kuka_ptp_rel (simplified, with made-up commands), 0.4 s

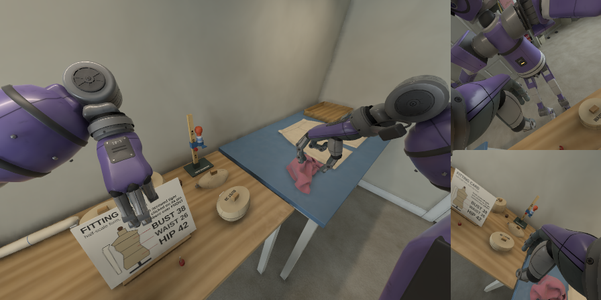R joints 7 66 43 124 84 -89 1, 368 -382 365, 0 0 -100, 94 33 0, 40, tips 15 19 124, 24 74 125, 7 75 125, -10 40 66. L joints 100 23 -64 90 123 -115 -85, 380 50 380, -4 -1 -100, 97 25 -4, 40, tips 15 -19 125, 24 -74 125, 7 -74 125, -10 -41 66. Torso joints 477. Base. Camera 145 -34 644, 76 -31 -57, -38 -93 0

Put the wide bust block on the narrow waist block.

R: PTP_REL {A1 -0.03, A2 -0.10, A3 0.15, A4 0.10, A5 0.01, A6 -0.11, A7 0.00}
L: PTP_REL {A1 0.00, A2 0.06, A3 0.02, A4 0.17, A5 0.04, A6 0.05, A7 0.10}
L: GRIP(39.9)
SET_base({forward 17.5, left -65.8, turn_left -0.09})
